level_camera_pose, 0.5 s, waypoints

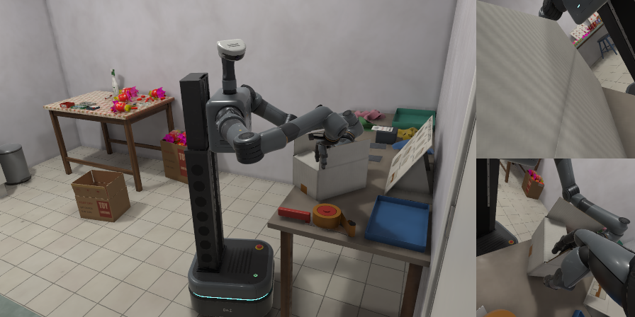R 315 622 1334, -1 100 0, -1 0 100, 50, tips 17 13 123, 27 80 125, 6 80 124, -16 84 121. L 399 715 1513, -30 90 -32, 65 44 63, 55, tips 26 -78 89, 34 -144 94, 6 -155 99, -22 -148 93. Base. Camera 820, -2 40 91, 100 5 0
R579656584499600500499500600050t500500500i500500500m500500500r500500500 L600679628470590468565544563055t500500500i500500500m500500500r500500500 B500500500

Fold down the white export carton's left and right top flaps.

R590656578499600500481500598051i500500499r501492500 L600682629470591470565542563052t499504503i499506507m500505505
